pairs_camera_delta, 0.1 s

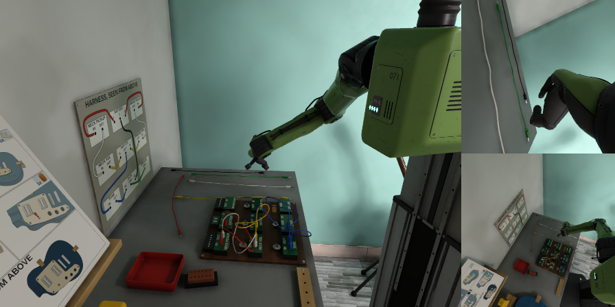R 137 51 1260, 45 59 67, -47 -48 74, 10, tips 17 29 106, 17 65 108, 7 43 74, -10 41 66. Base. Camera 1412, -2 -92 -38

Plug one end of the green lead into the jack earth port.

position x=+30 y=-4 z=+13 rotation rx=+2.9 ry=+8.3 rz=-2.0 grip=+1 thumb thumb_x=+0 thumb_y=-1 thumb_z=+0 index index_x=+0 index_y=+0 index_z=+0 middle middle_x=+0 middle_y=+0 middle_z=+0 ring ring_x=+0 ring_y=+0 ring_z=-1 | base forward=+0 left=+0 turn_left=+0.0
